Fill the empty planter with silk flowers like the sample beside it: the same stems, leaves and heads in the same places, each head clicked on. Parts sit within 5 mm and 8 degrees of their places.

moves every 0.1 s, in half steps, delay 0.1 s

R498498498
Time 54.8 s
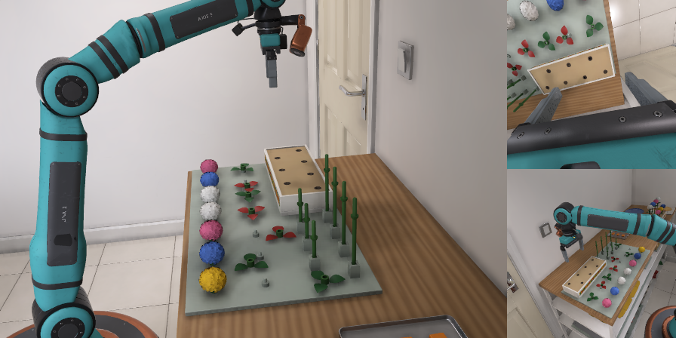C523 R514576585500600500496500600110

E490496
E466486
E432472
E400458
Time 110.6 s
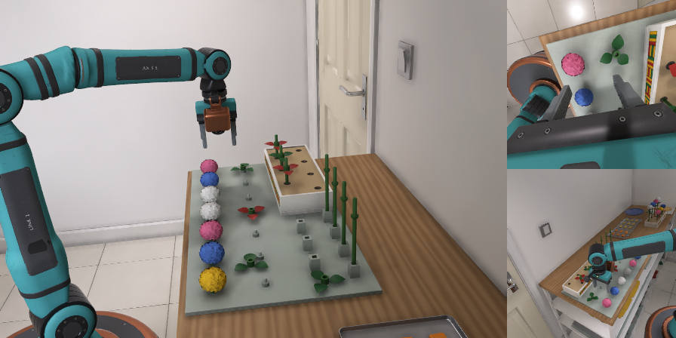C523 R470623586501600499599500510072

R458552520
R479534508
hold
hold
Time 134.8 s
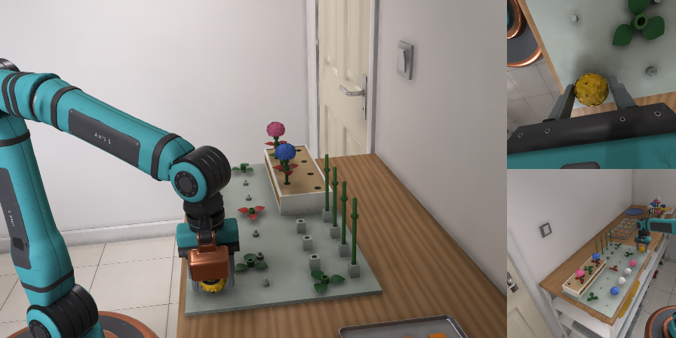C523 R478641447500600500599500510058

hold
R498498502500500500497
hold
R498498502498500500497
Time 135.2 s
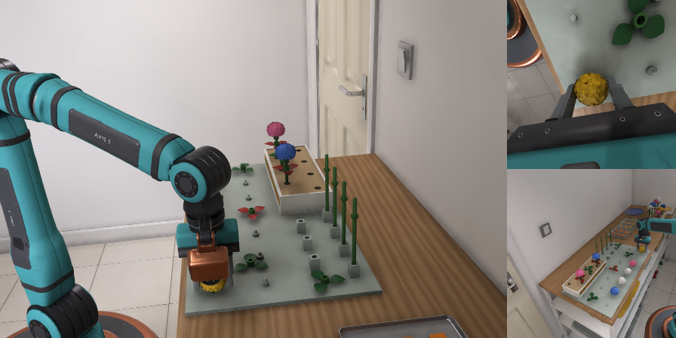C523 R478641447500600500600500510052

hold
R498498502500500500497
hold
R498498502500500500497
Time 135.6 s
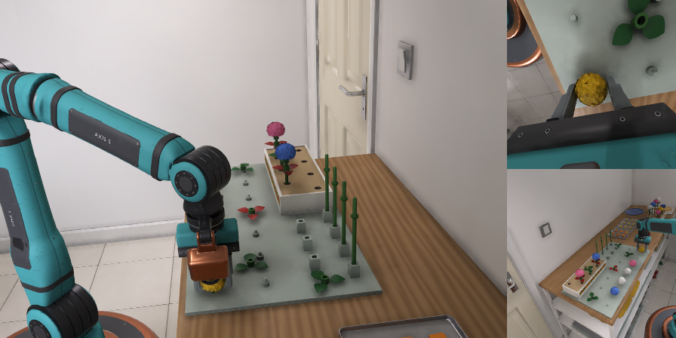C523 R478641447500600500600500510049

hold
hold
R500484504500500498497
R499460506
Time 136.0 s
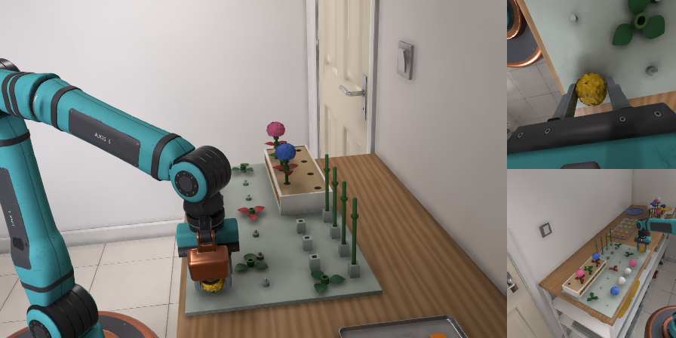C523 R478641447500600500600500510047

R506432523
R514414546500500500497
R521412570
R528420587
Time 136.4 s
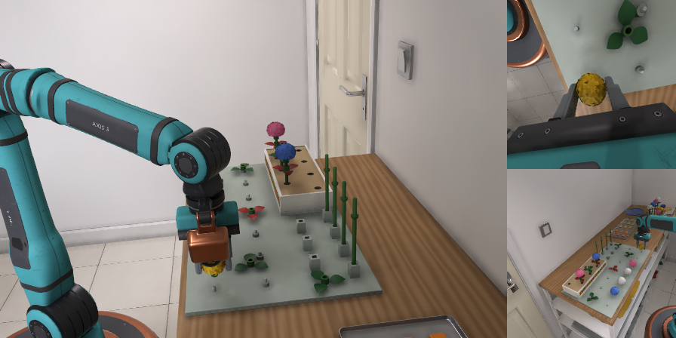C523 R479632451500600500600500510046

R531430599
R534440606502500500497
R534446608
R536452610
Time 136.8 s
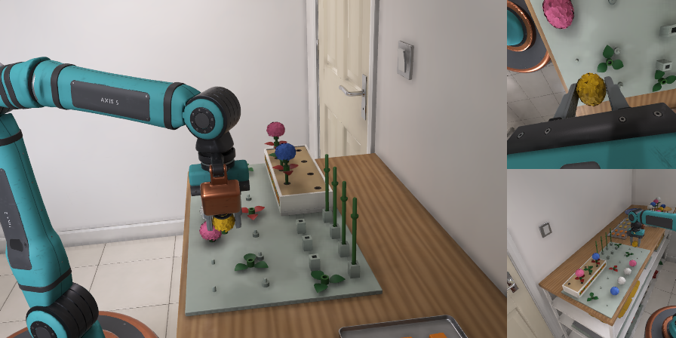C523 R485618468500600499600500509045

R537456612
R537462616
R537466616
R537468616
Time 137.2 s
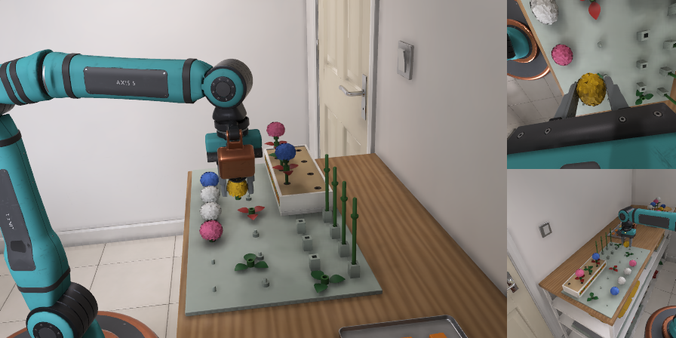C523 R491610488500600499600500510044

R537472616
R539474616
R539476618
R539478618
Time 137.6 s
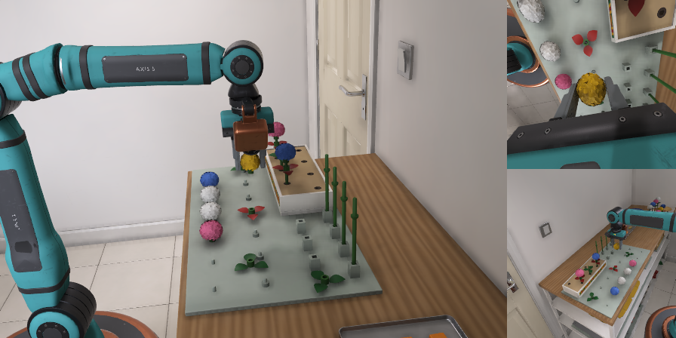C523 R499604511500600499600500510044

R539482618
R539486618
R539488618
R539492620
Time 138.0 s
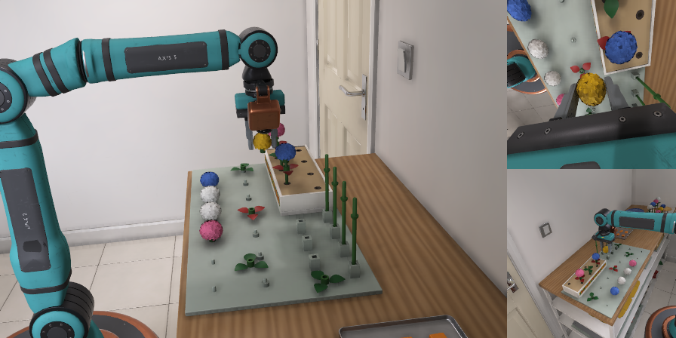C523 R506602530500600499600500510044

R539498618
R539506618
R534514602
R525524577
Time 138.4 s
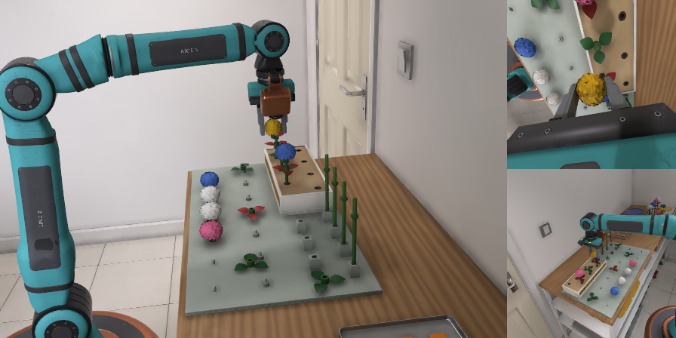C523 R513601552500600500600500510044

R514524546
R506514521
R501504506
hold
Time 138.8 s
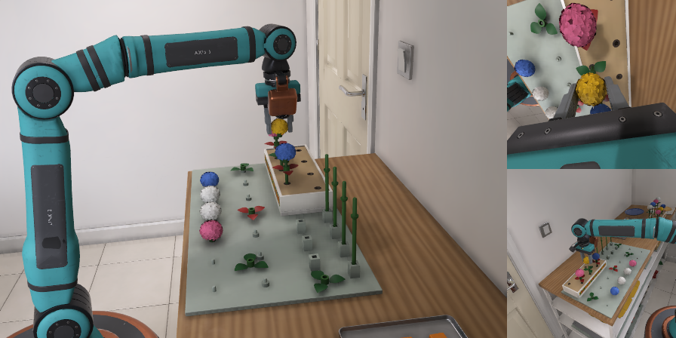C523 R517605563500600500600500510045

hold
R498498498500500500497
hold
hold
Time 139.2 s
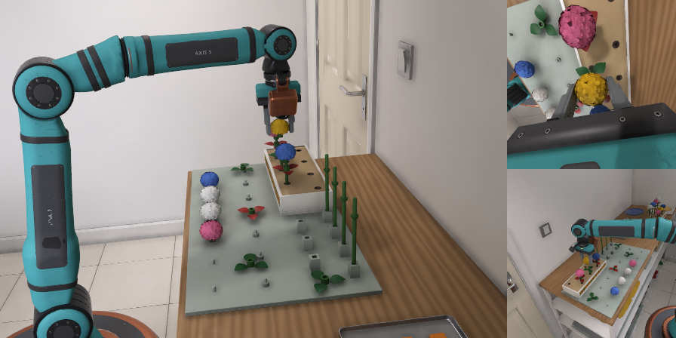C523 R517605563500600500600500510050

R498498496500500500497
hold
R496498496500500500507
hold
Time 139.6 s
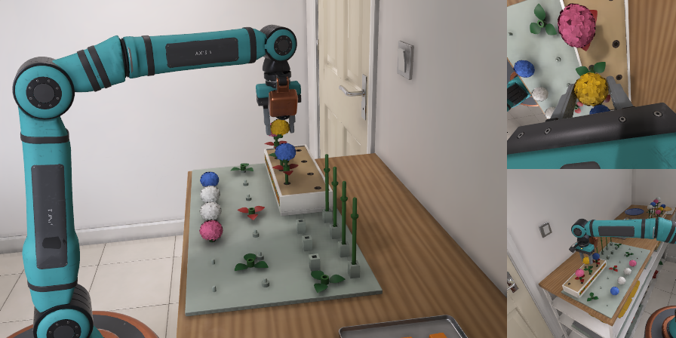C523 R517605563500600500600500510052

hold
hold
R499506494504500498504
R499516490506500499500
R499522490506500499500
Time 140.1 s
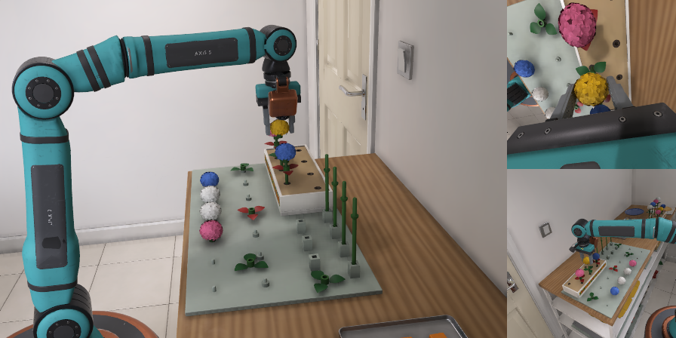C523 R517606562500600500600500510052

R499522494
R498518498
R498516500
R498514500
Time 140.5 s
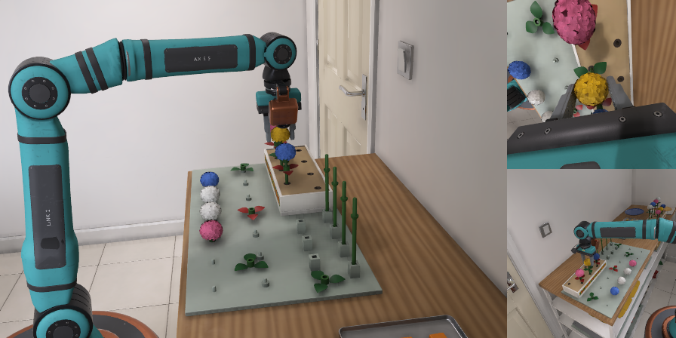C523 R517610561500600503600499510052

R498516500
R498518498
R498520498
hold
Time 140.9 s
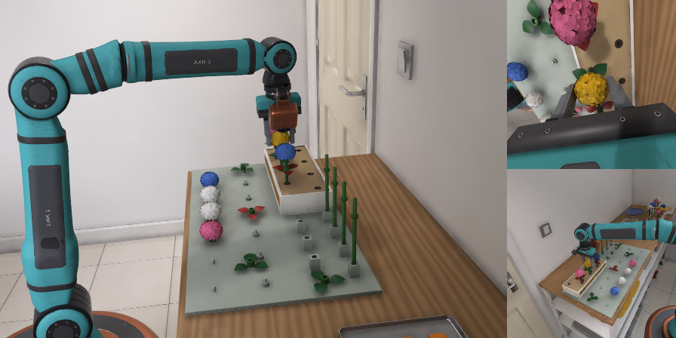C523 R517613561501600503600499510052

hold
R498498500
R498490500
R498488500
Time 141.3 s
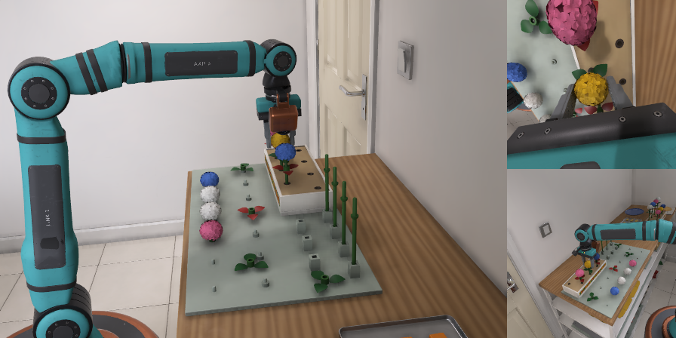C523 R517614561501600503600499510052

hold
hold
hold
R498502498
R498506498
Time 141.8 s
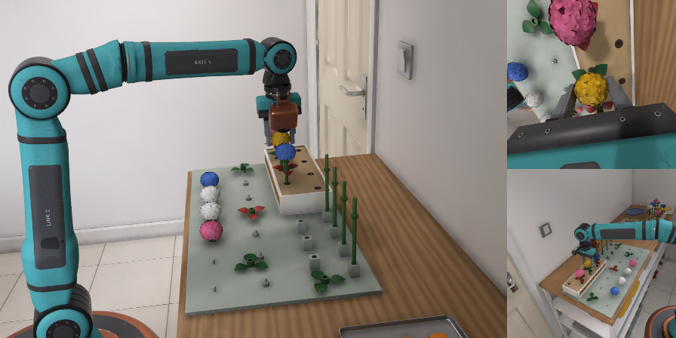C523 R517613561501600503600499510052

R498506498
hold
hold
R498500500500500500520
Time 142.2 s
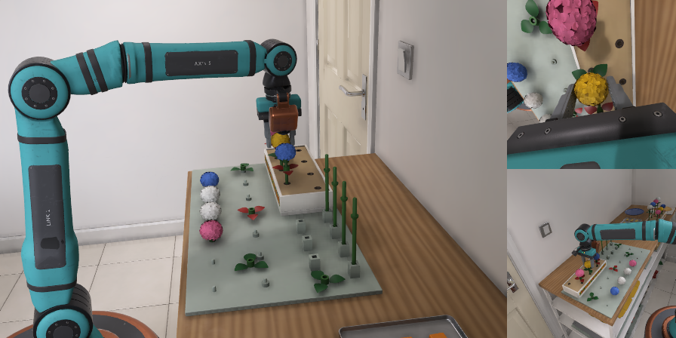C523 R517614561501600503600499510052

hold
hold
R498496498
R498492498
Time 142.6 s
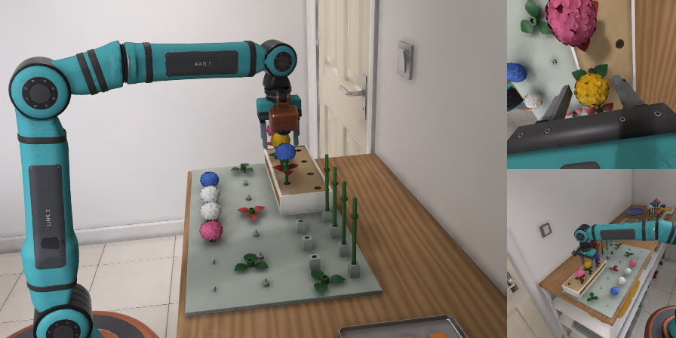C523 R517614561500600503600499510072

R498470498
R499446494
R506426475
R519422452
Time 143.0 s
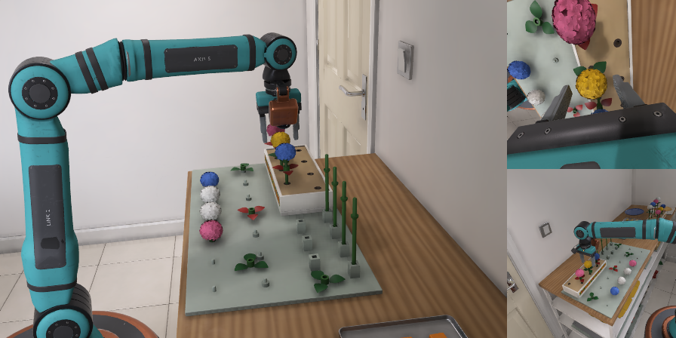C523 R517608561501600503600499510072

R534438423498500500500
R543460404
R551478390
R551486386498500500500
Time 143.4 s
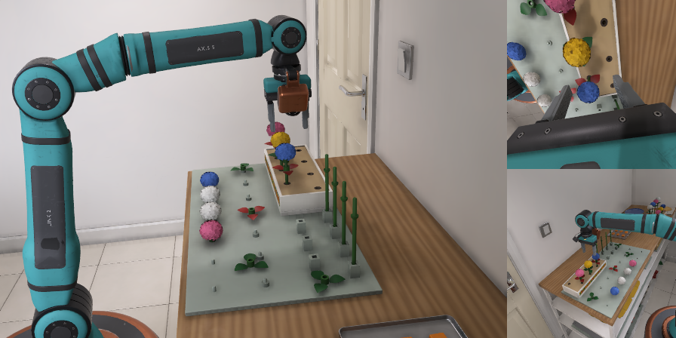C523 R525598545500600502600499510072

R551490384
R551494386496500500500
R551496386
R549500390496500500500
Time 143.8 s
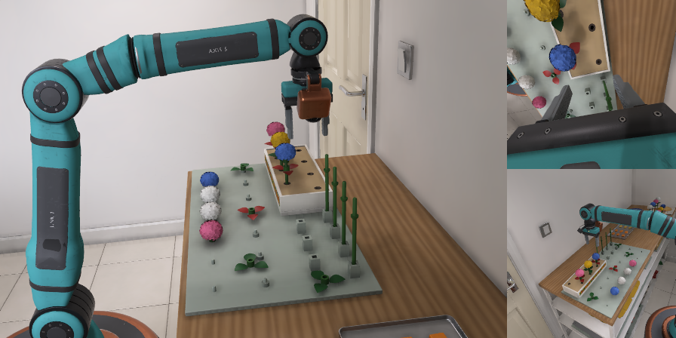C523 R534597524500600501600500510072

R541504408
R529506430
R516504461
hold
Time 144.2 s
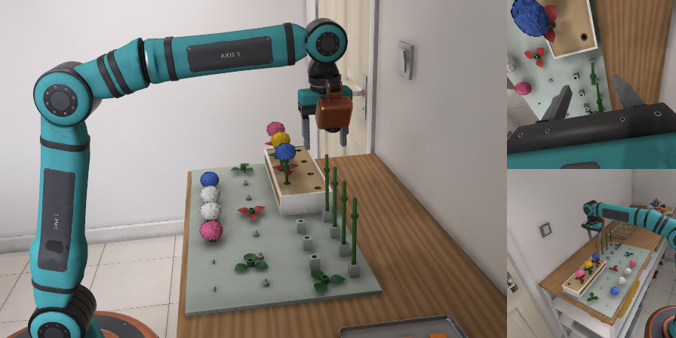C523 R541598511500600500600500510072

hold
hold
R498498500
hold
R498510500500500500460
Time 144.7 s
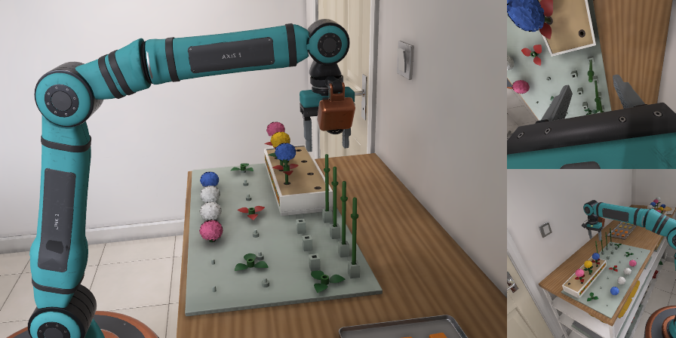C523 R541598509500600500600500510072

R496532500500500500460
R496546502500500500460
R496548502
R496534502
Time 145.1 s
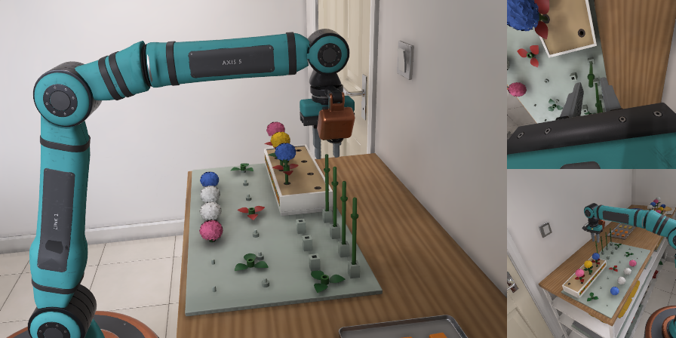C523 R541604510500600500600500510030

R496518500
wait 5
R498498502
hold
hold
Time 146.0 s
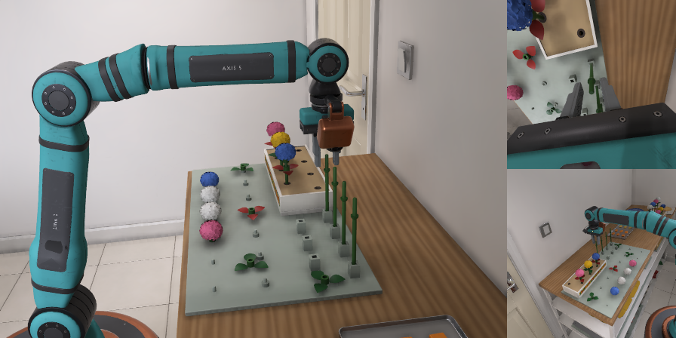C523 R541608510500600500600500510030

hold
R498498500500500500476
hold
hold
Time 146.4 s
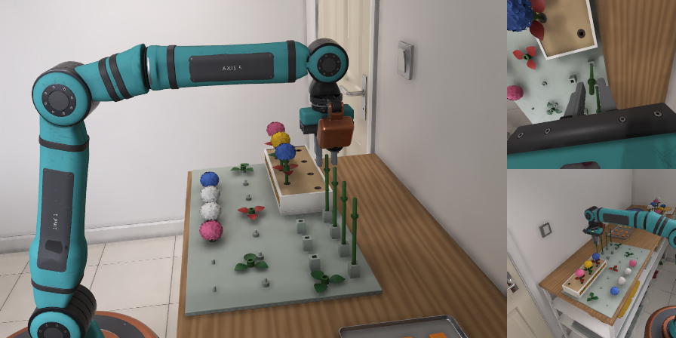C523 R541608510500600500600500510012

hold
R498492500
R498470500500500500497
R498442502
R497412510
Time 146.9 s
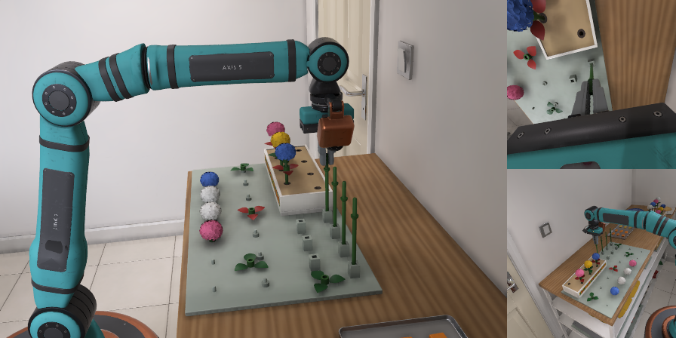C523 R541605510500600500600500510007

R496398524
R490412557
R487436591
R485462617
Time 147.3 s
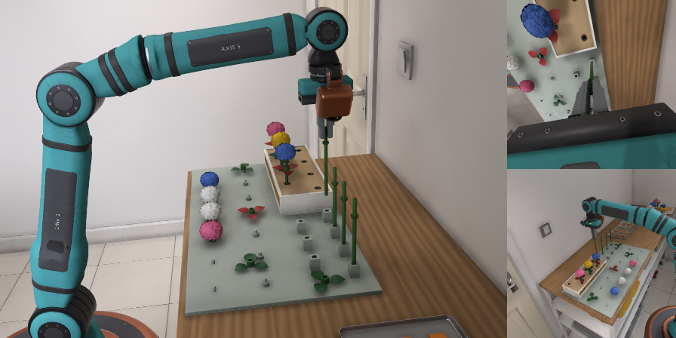C523 R540591514500600500600500510006

R484476625
R484488625
R484494625
R484498625
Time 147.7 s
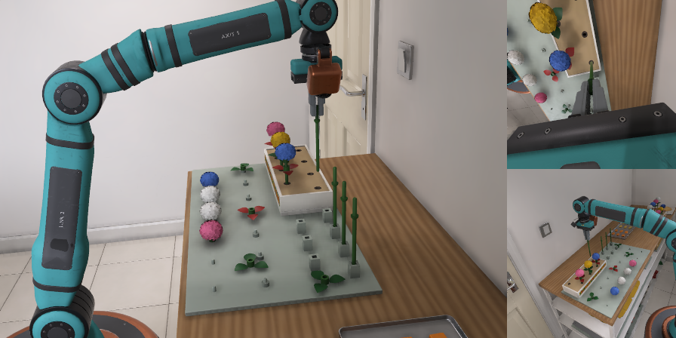C523 R538585536500600499600500510006

R484500625
R484502625
R484504625
R484508625
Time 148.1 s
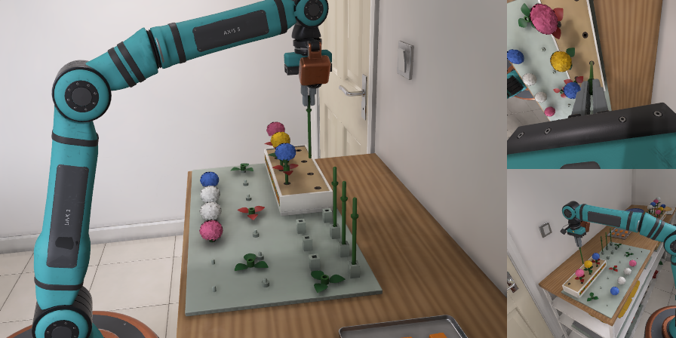C523 R535586559500600499600500510006

R484510623
R484514623
R485516617
R486520597
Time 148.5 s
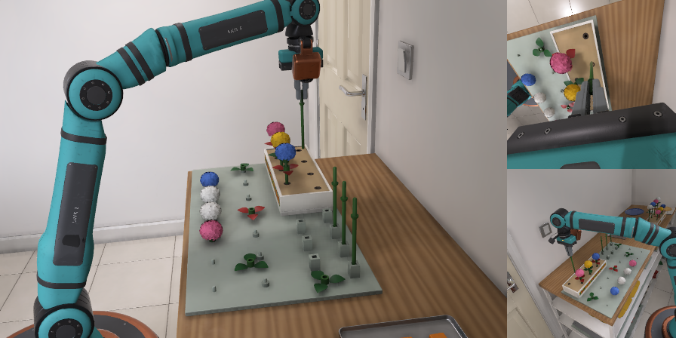C523 R532588585500600499600500510006

R489520569
R492514537
hold
hold
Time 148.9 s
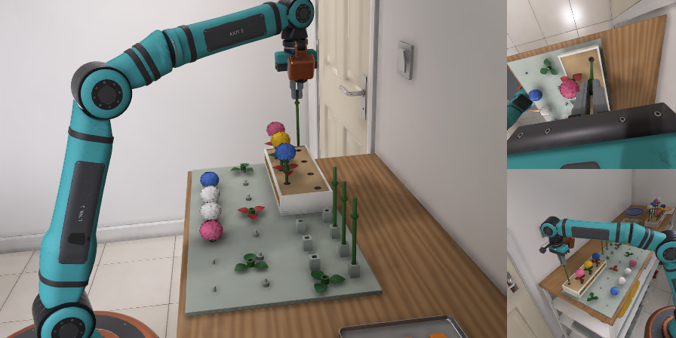C523 R531592596500600499600500510006

hold
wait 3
R498496496
hold
hold
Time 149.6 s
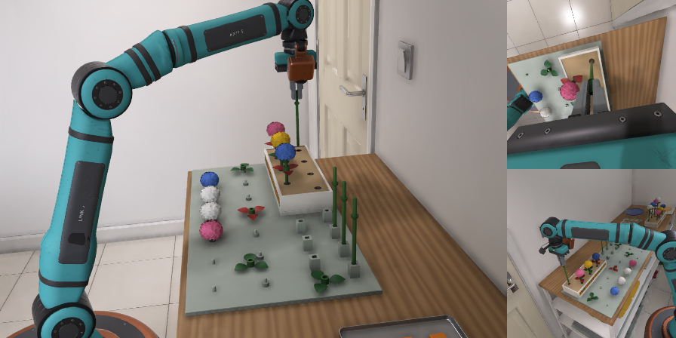C523 R531592597500600500600500510006

hold
R498506498
R498516498
R498522498
R498524498
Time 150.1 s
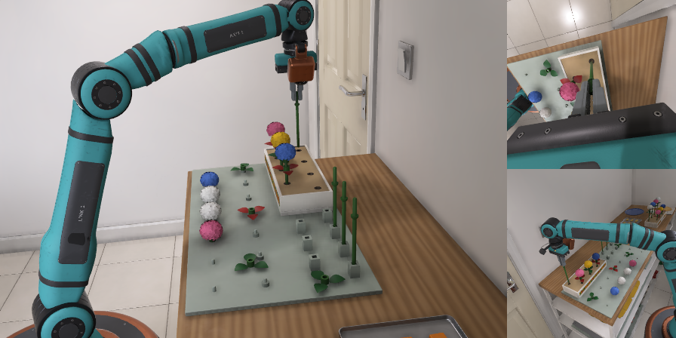C523 R531594597500600500600500510006

R498528498
R498532498
R496534498
R498532498
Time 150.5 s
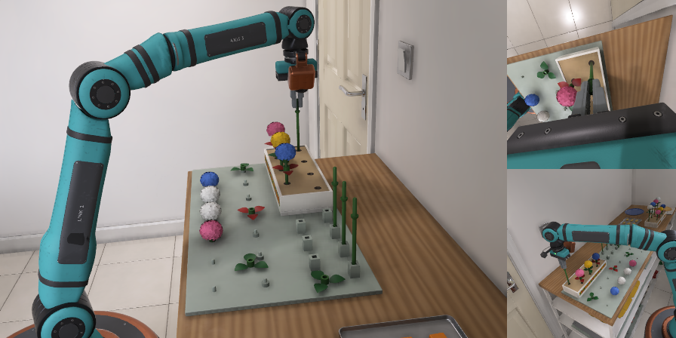C523 R531600597500600500600500510006

R498524498
R498516498
hold
hold
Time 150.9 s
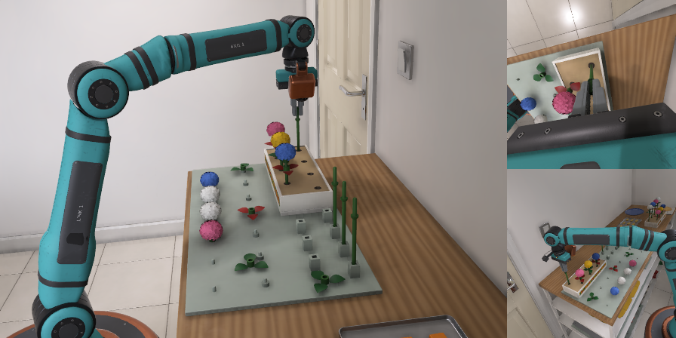C523 R531605597500600500600500510006

R498498498
hold
hold
R498498498500500500523
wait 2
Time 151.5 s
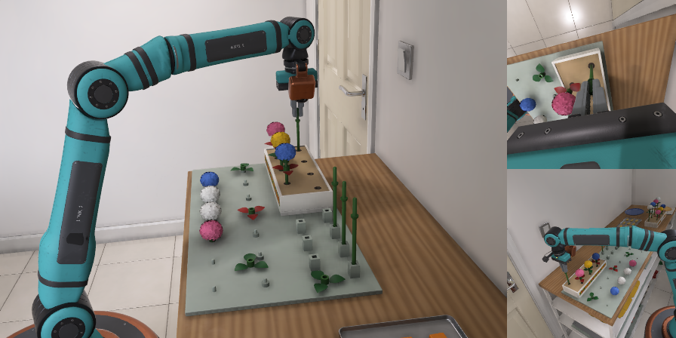C523 R531605597500600500600500510015

hold
R496482498
R496456498
R500436482
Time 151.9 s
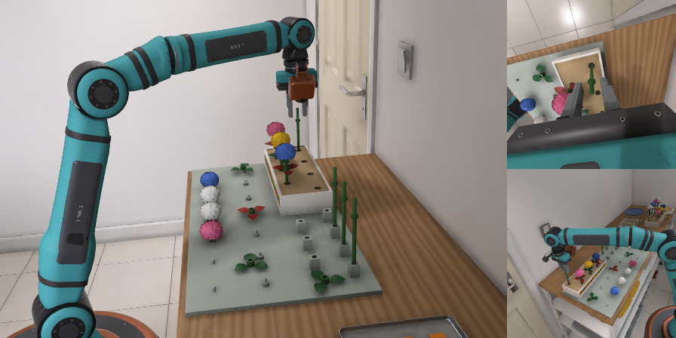C523 R531605597500600500600500510029

R505428452
R508442418
R509460390
R510480378
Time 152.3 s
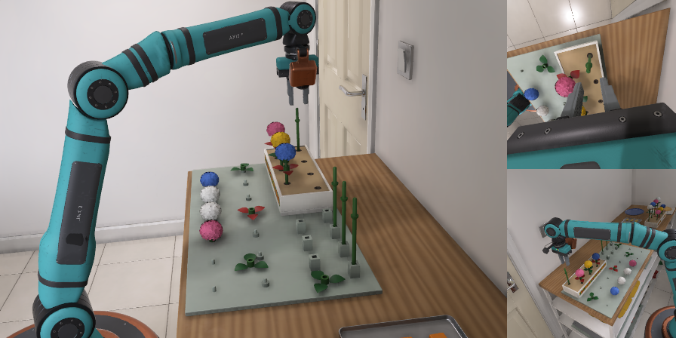C523 R532593590500600500600500510029

R511490372
R511494372
R513496371
R513500371
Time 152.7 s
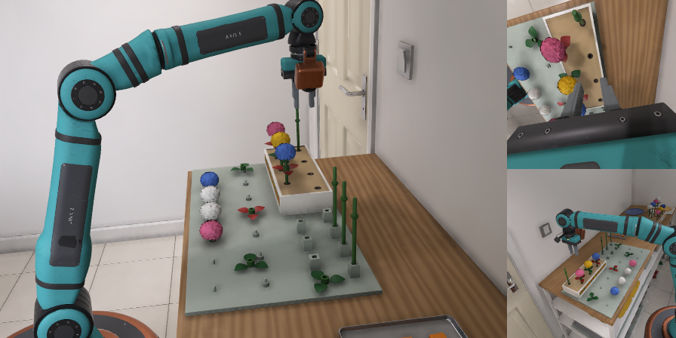C523 R534591567500600500600500510029

R513500371
R511502372
R513504373
R513504373
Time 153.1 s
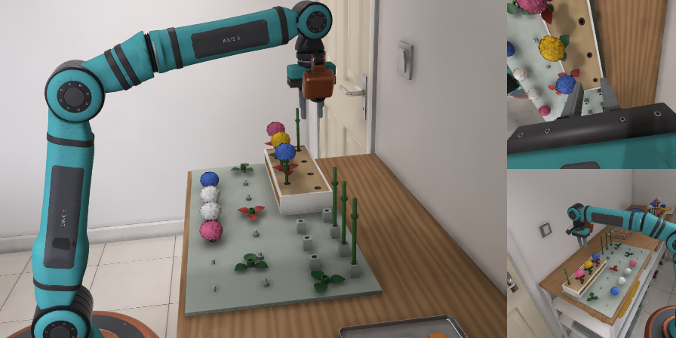C523 R537591544500600500600500510029

R513504373
R511506372
R510510374
R510512374
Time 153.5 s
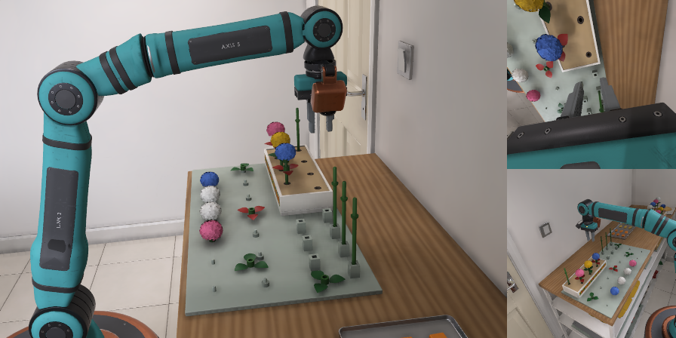C523 R540593518500600501600500510029

R512514377
R511516389
R507518410
R504516442
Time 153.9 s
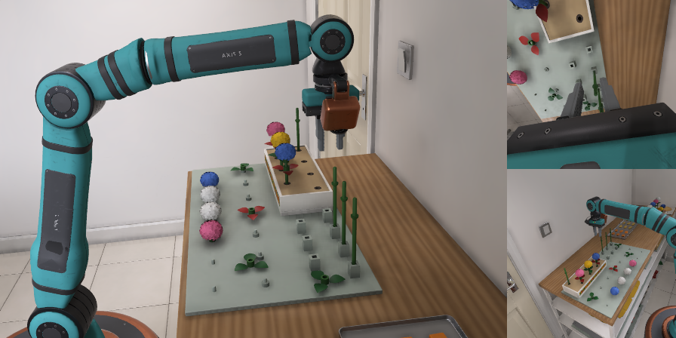C523 R542596499500600501600500510029

R501508472
hold
hold
hold
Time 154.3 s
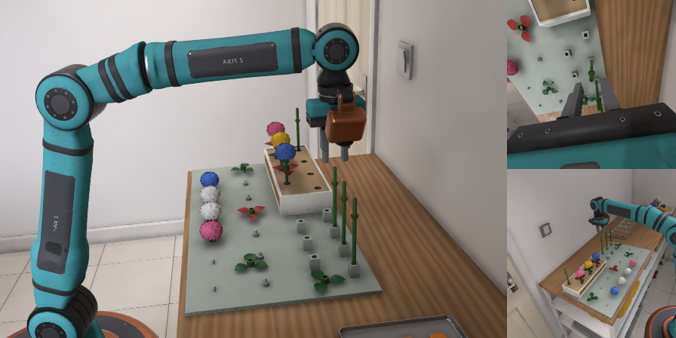C523 R543598491500600500600500510029

hold
R498498502
R498498504
R497498506
hold
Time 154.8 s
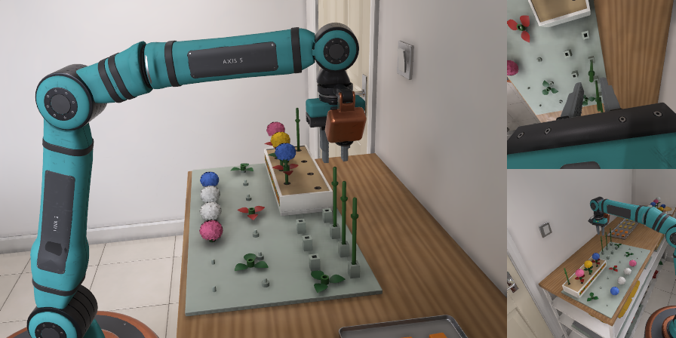C523 R543598491500600500600500510029

hold
hold
R498510500
R498524500
R498538500
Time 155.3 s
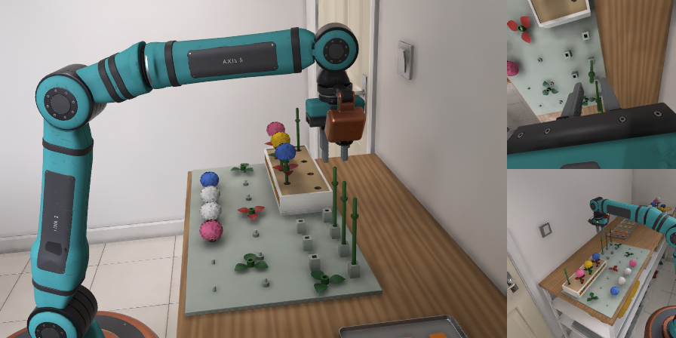C523 R543598492500600500600500510029

R498542500500498498500
R498536500
R498526500
R498512500
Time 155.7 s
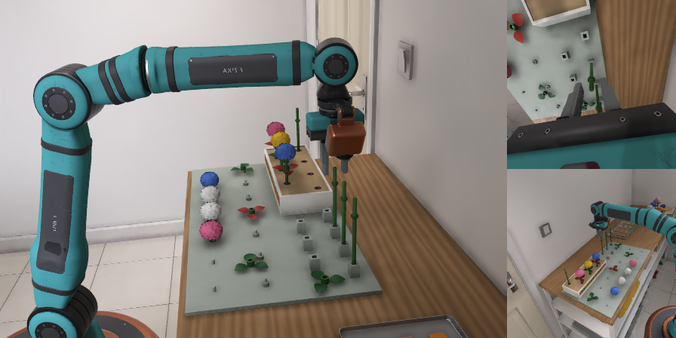C523 R543606491500600500599500511029

hold
hold
hold
R498498502500500500477
hold
